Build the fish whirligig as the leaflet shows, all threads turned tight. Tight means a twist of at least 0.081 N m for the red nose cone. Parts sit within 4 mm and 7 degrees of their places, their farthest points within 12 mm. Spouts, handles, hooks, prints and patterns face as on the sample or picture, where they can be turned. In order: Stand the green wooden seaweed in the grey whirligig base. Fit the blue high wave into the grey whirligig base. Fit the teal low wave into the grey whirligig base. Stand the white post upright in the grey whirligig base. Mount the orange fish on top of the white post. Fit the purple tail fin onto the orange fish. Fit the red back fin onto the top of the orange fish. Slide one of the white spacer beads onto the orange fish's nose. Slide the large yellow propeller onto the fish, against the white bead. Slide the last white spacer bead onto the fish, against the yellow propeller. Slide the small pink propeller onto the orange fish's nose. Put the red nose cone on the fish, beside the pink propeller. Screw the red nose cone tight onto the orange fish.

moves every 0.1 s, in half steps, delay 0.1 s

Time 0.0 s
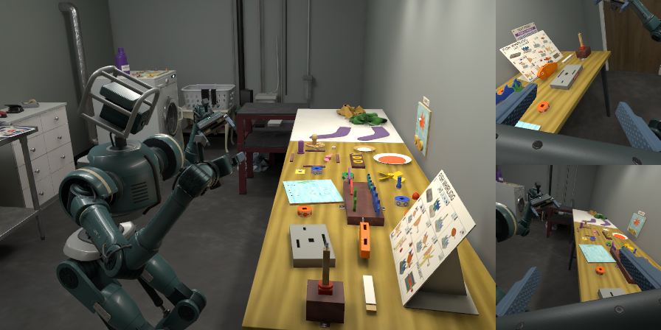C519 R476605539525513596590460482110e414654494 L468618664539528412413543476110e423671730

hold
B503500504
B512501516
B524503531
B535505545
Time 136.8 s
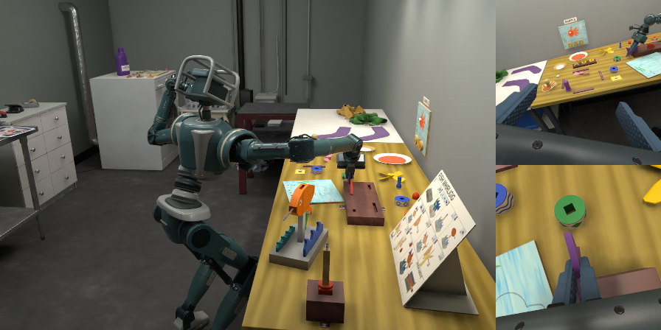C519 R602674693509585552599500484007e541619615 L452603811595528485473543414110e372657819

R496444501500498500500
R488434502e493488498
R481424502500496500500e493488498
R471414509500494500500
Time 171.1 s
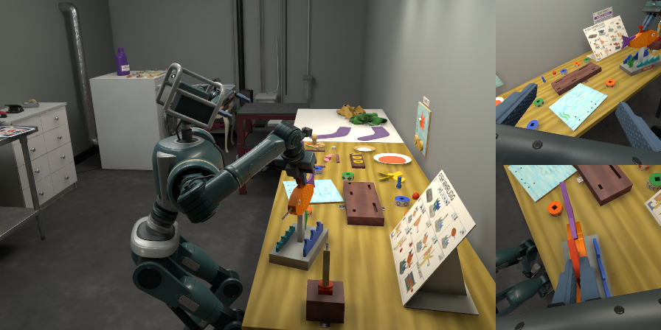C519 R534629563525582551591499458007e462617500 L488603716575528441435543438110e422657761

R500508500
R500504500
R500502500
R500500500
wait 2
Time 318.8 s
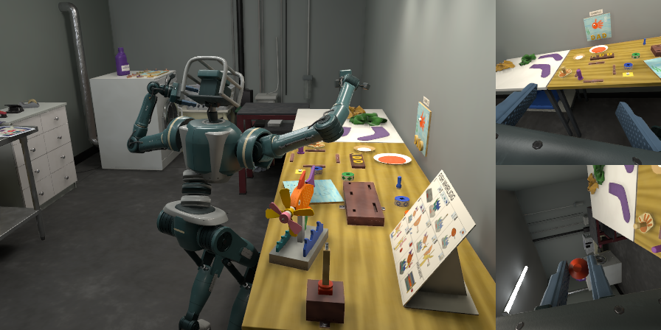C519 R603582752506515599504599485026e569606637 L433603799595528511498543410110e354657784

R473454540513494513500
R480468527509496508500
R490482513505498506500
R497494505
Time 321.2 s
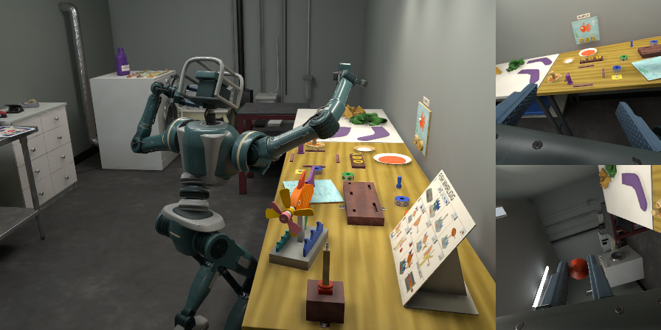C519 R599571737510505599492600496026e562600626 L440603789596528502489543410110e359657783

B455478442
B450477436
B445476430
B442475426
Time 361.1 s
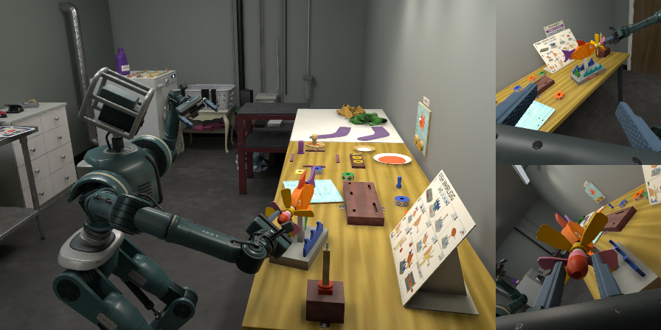C519 R517642526542499591578551464037e424616486 L452603677559528424422543455110e399657737

R499500498456500406500
R498498501456500406500e501496502
R500500500455500408500
R501500502456500409500
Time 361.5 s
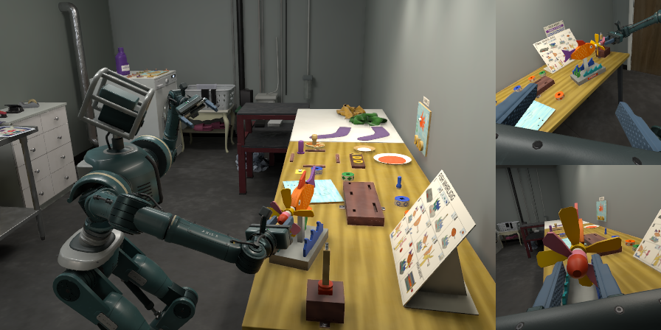C519 R517642526543499591588476459037e424616486 L452603677559528424422543455110e399657737

R500502500463500421500
R499502498470500439500
R500500500484500464500
R500500500
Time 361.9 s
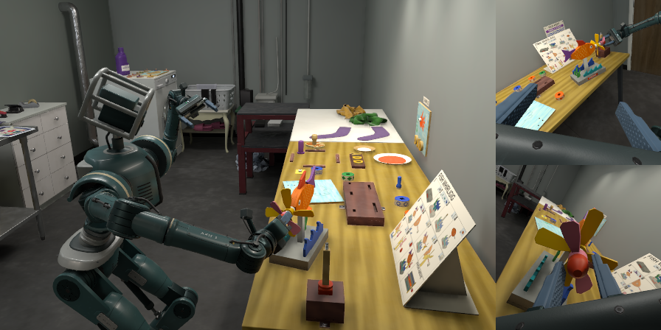C519 R517642526543500590560426471037e423619484 L452603677559528424422543455110e399657737

hold
hold
R500500500500500500486
hold
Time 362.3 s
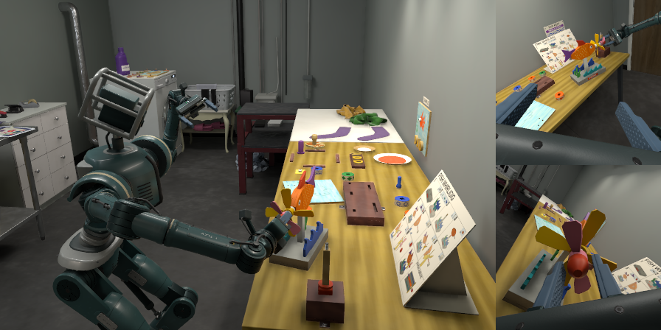C519 R517642526542499591559424472037e423619484 L452603677559528424422543455110e399657737

hold
hold
R500500500502500506500
R500500500514500530496
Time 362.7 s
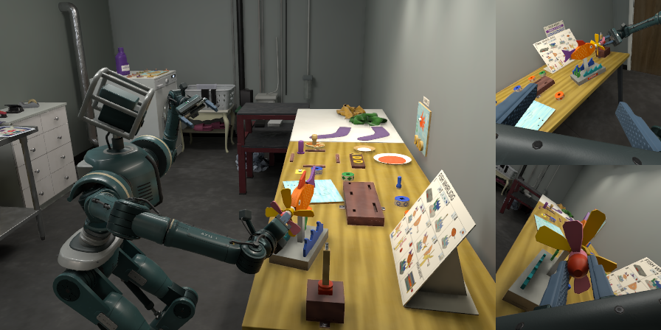C519 R517642526542499591559425472027e423619484 L452603677559528424422543455110e399657737

R500500500526500556500
R500500500532500570500
R500500500533500571500
R500500500533500571500
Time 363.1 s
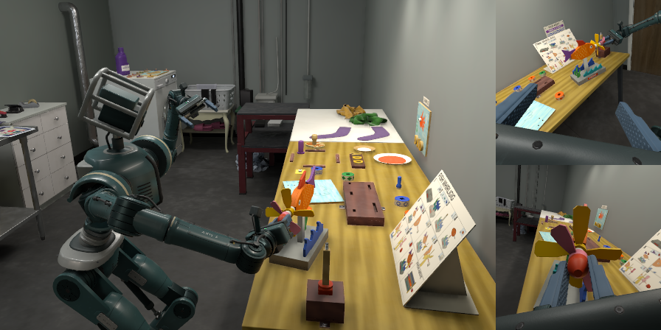C519 R517642526542499591584463460027e423617485 L452603677559528424422543455110e399657737

R500500500533500571500e512484511
R500500500533500571500
R502500499533500571500
R500500500535500570500
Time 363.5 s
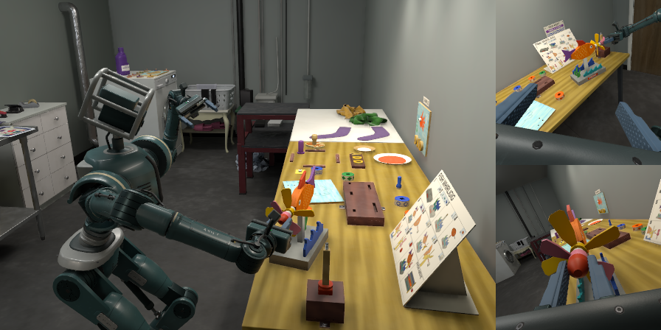C519 R517642526542499591589521459027e425614487 L452603677559528424422543455110e399657737

R500500500533500569500
R501500502533500571500
R501500502533500571500
R500500500533500571500
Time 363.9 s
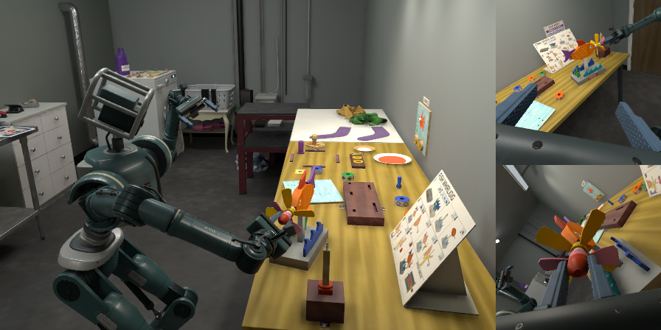C519 R518642526542499591562573472027e426612489 L452603677559528424422543455110e399657737

R500500500535500570500
R502500499535500570500e510488512
R502500499533498571500
R501500502532500570500
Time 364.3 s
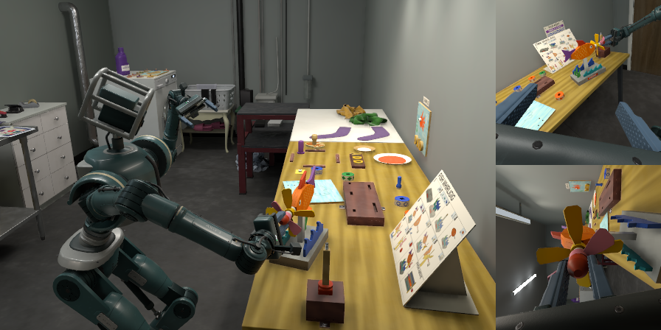C519 R518642526542499591515599495027e427610491 L452603677559528424422543455110e399657737

R501500502533500571500
R500500500533500571500e501498502
R500500500533500571500
R500502500535500570500
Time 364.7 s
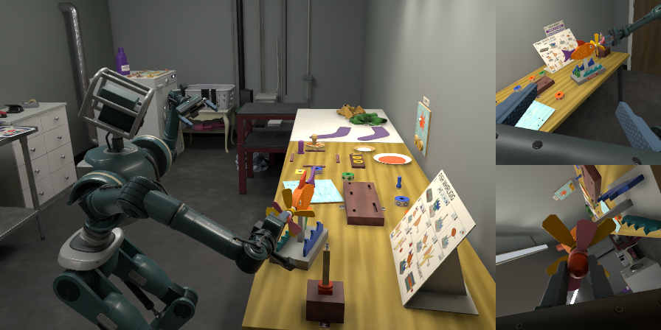C519 R518642526543499590462590519027e428609492 L452603677559528424422543455110e399657737

R501502502535500570500e500502500
R501500502533500571500
R501500502533500571500
R501500502533500571500e500498500
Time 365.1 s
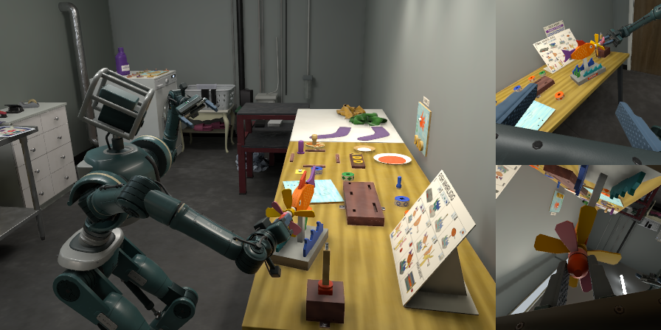C519 R518642526543499590422550538027e429609492 L452603677559528424422543455110e399657737

R501500502533500571500e496506493
R500502500535500570500
R500502500535500570500
R501500502534500573500e502502499
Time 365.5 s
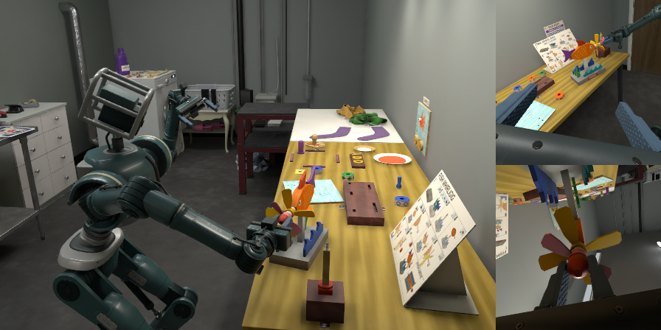C519 R518642526543499590410493543027e428609492 L452603677559528424422543455110e399657737

R501500502533500571500
R500502500535500570500
R500502500532500567500e500502497
R501500502526500554500
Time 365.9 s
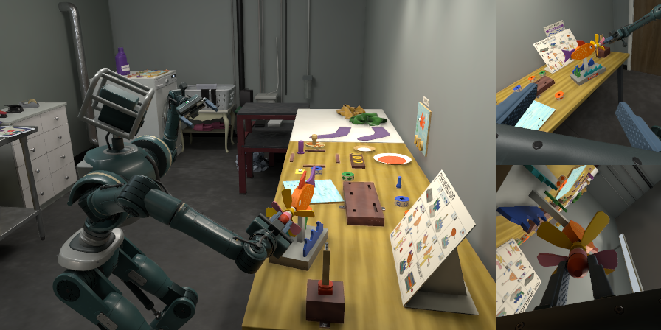C519 R518642526543499590429438533027e429608493 L452603677559528424422543455110e399657737

R501500502519500539500
R501500502515500534500
R500500500514500533500
R500500500514500530500
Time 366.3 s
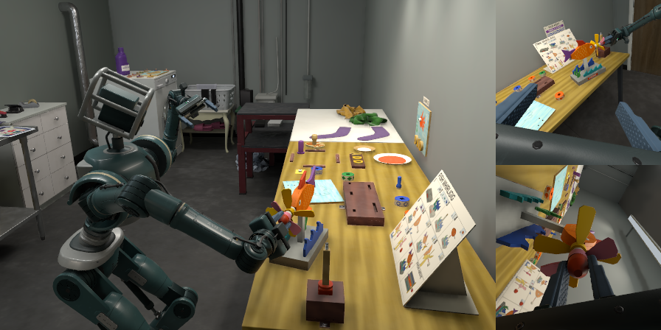C519 R518642527543499590452415522027e429608493 L452603677559528424422543455110e399657737

R500500500513500528500e497504497
R500500500507500518500
R500500500502500506500
hold
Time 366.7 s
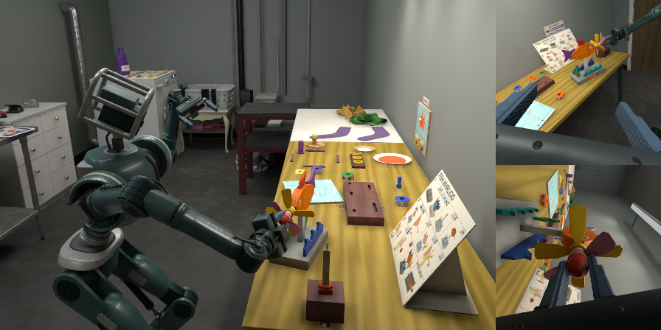C519 R518642527543500590467407515027e429608492 L452603677559528424422543455110e399657737

hold
R500500500500500500511
hold
hold
hold
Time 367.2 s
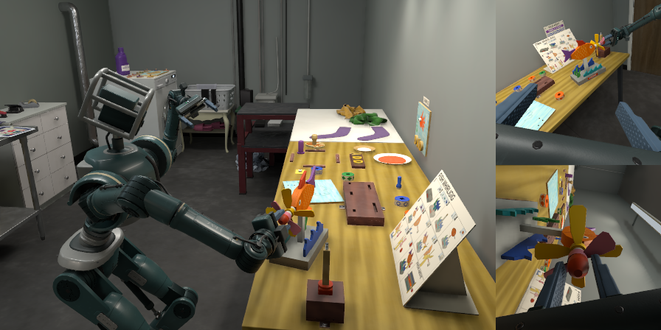C519 R518642527543499590467407515038e429608492 L452603677559528424422543455110e399657737

R500500500493500485500
R500500500481500461500
R500500500470500439500
R500500500462500420500
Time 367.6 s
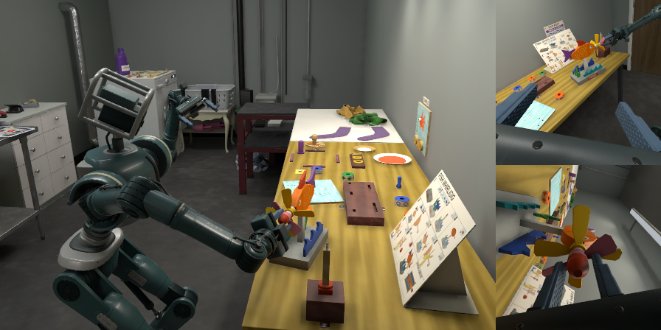C519 R518642527543500590455413521038e428609492 L452603677559528424422543455110e399657737

R500502500457500411500
R500500500456500409500
R502500499455500408500
R500500500455500408500
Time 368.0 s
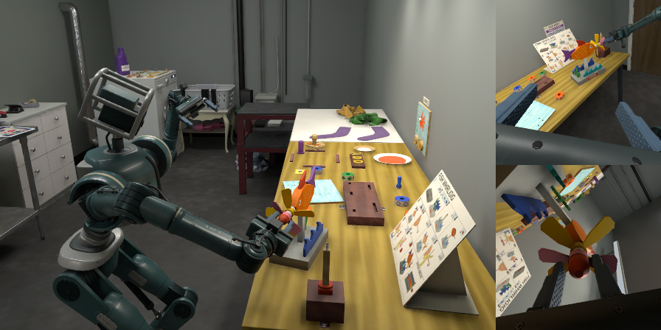C519 R518642527543499590414467540038e426612489 L452603677559528424422543455110e399657737

R500500500455500408500
R500500500456500409500
R500500500456500406500
R500500500456500406500
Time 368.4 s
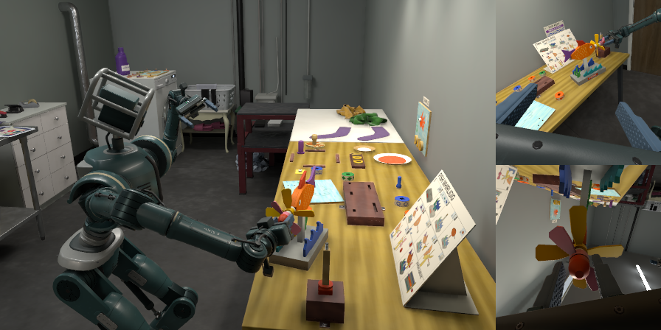C519 R518642527543500590419544539038e425615487 L452603677559528424422543455110e399657737

R500500500455500408500e497504497
R500500500455500408500
R501500502455500408500e501498502
R500502500456500409500
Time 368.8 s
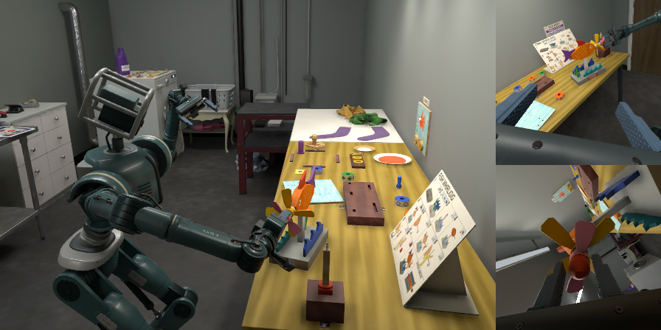C519 R518642527543500590471595514038e424617486 L452603677559528424422543455110e399657737

R500498500456500406500e501498502
R499500498458500408500
R500500500455500408500e501496502
R500500500455500408500
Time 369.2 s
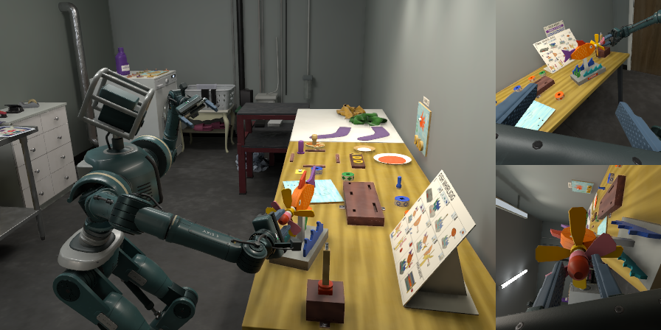C519 R518642527543499590539590482038e424617486 L452603677559528424422543455110e399657737

R501498502455500408500e503496503
R500502500456500409500
R498500501456500409500e500498500
R499500498456500406500
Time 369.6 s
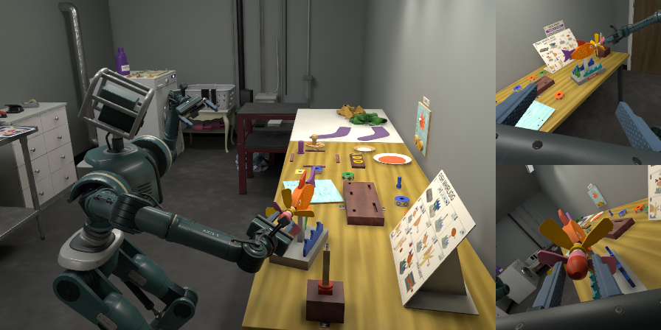C519 R518642527543500590585534460038e424617486 L452603677559528424422543455110e399657737

R500500500456500406500e503496503
R502502499455500408500
R501498502458500415500
R499500498466500427500
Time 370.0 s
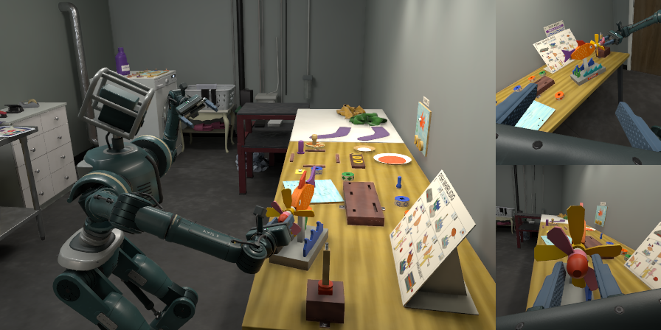C519 R518642527543499590581457461038e424616486 L452603677559528424422543455110e399657737

R499502498476500449500
R500500500489500478500
hold
hold
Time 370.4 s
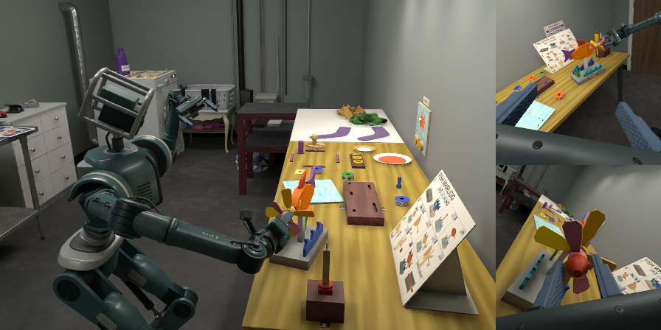C519 R518642527543499590558424472038e423619485 L452603677559528424422543455110e399657737

hold
R498502501498500501486
hold
hold
hold
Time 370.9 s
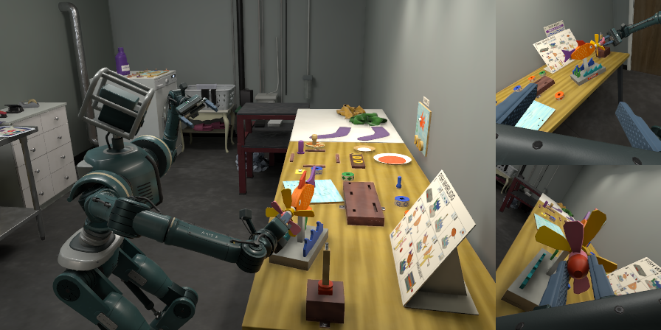C519 R518642527543500590558424472027e423618485 L452603677559528424422543455110e399657737

R500500500503500503500
R500500500511500520496
R500500500519500539500
R500498500523500546500
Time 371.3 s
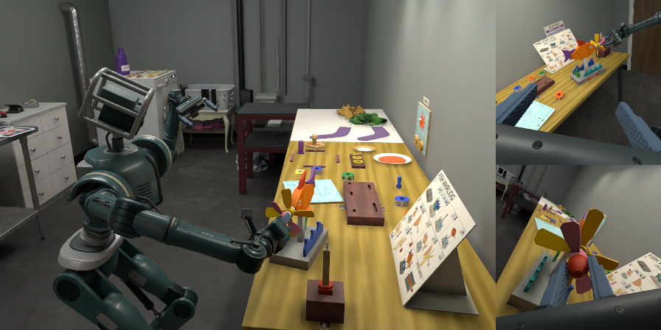C519 R518642527543499590566432468027e423618485 L452603677559528424422543455110e399657737

R500498500523500546500
R500500500523500546500
R500500500523500546500
R500500500523500546500e508486509
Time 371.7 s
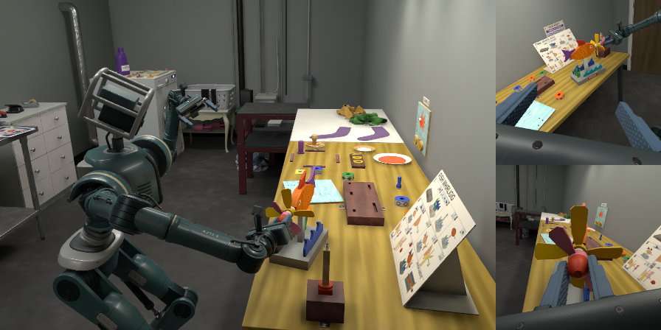C519 R518642527543499591585466460027e424617486 L452603677559528424422543455110e399657737

R500500500523500546500
R500498500523500546500
R500500500523500546500
R500500500523500546500
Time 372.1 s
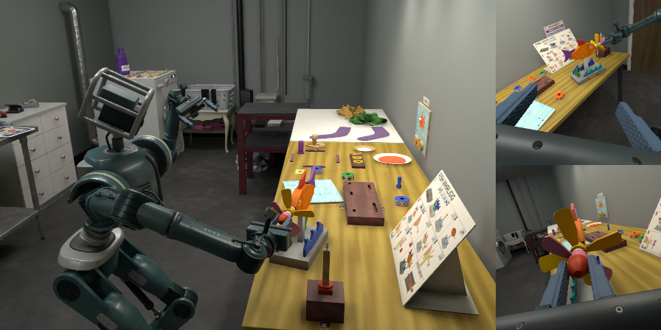C519 R518642527542499591591505458027e425614487 L452603677559528424422543455110e399657737

R502500499524500548500
R502500499523500546500
R500500500521500547500
R500498500521500547500
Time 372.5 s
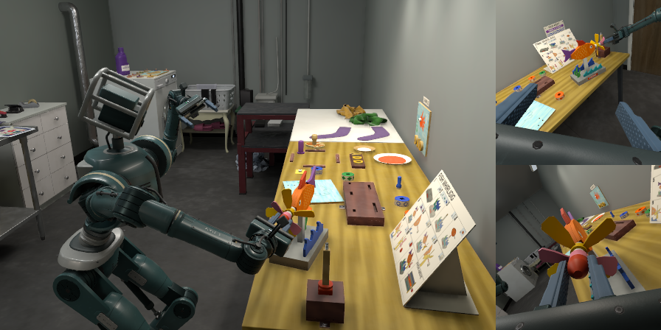C519 R518642527542499591582543463027e426613488 L452603677559528424422543455110e399657737

R500500500523500546500
R500500500523500546500
R500500500521500547500
R500500500521500547500
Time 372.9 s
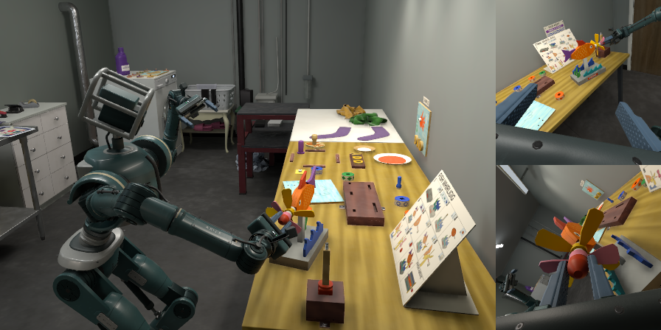C519 R518642527542499591560575473027e427612489 L452603677559528424422543455110e399657737

R500500500523500546500
R500500500524500548500
R500500500521500545500
R500500500515500534500e505490509
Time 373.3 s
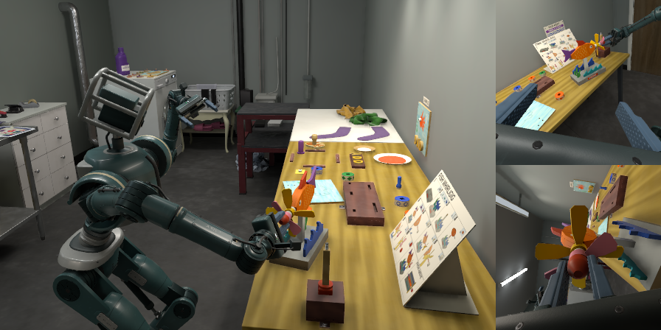C519 R518642527542498591529595488027e427611490 L452603677559528424422543455110e399657737

R500500500500500500500
hold
hold
hold
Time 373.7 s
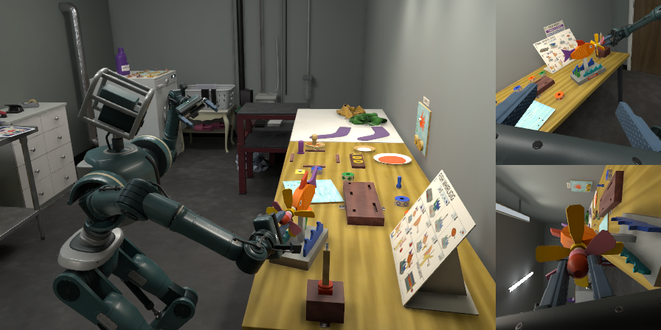C519 R518642527542498591525596490027e428610491 L452603677559528424422543455110e399657737

hold
hold
hold
hold
